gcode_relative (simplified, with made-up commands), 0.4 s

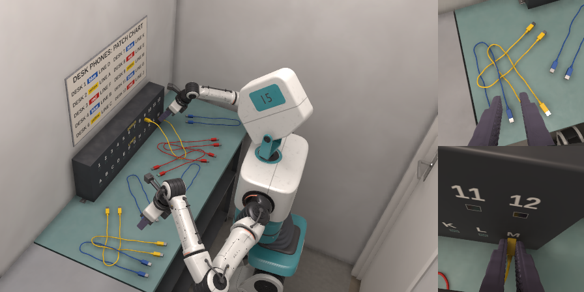R 638 -371 67, 55 -4 -83, -6 -100 1, 13. L 396 348 207, 40 -8 -91, -21 -98 -1, 28. Camera -21 1265 1472, 16 -73 -66, -94 -31 12

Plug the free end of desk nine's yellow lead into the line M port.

T1 G91 G1 X-7.3 Y1.1 Z-0.1 A-0.3 B0.2 C-0.1 S22.9
